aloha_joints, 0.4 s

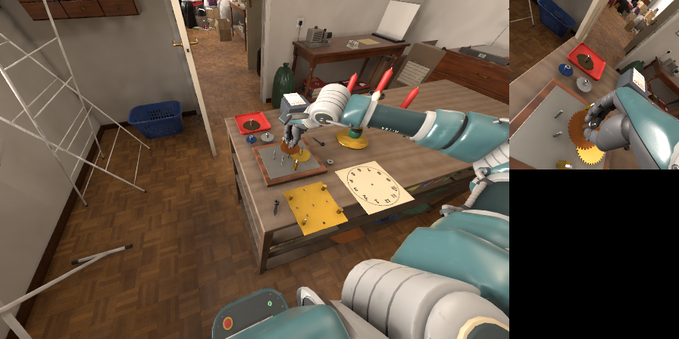R joints 115 78 -116 117 -114 60 -130, 515 -311 951, 0 0 -100, 100 -7 0, 7, tips 16 34 125, 24 56 125, 6 57 125, -10 42 56, -22 42 51. Torso joints 638. Base. Head -20 50. Camera 124 -31 1355, 60 -22 -77, -34 -94 0
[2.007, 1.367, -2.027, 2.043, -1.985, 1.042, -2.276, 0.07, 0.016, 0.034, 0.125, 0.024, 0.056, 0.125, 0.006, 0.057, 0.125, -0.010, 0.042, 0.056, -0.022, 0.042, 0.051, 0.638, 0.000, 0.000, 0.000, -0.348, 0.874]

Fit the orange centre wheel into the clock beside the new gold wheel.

[1.935, 1.363, -2.050, 2.042, -2.065, 0.975, -2.225, 0.00, 0.018, 0.045, 0.121, 0.023, 0.050, 0.123, 0.006, 0.054, 0.123, -0.010, 0.042, 0.056, -0.022, 0.042, 0.051, 0.638, 0.000, 0.000, 0.000, -0.347, 0.873]
